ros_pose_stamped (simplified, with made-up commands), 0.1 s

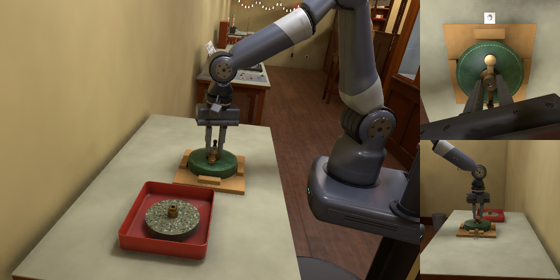R 459 161 79, 0 0 -100, 89 46 0, 24. Base. Camera 277 889 440, 24 -88 -41, -95 -29 8
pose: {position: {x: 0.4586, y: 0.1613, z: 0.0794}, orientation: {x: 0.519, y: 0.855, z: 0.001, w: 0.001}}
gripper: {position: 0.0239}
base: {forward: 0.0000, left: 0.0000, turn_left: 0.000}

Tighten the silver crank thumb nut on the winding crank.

pose: {position: {x: 0.4587, y: 0.1614, z: 0.0798}, orientation: {x: 0.519, y: 0.855, z: 0.000, w: 0.001}}
gripper: {position: 0.0549}
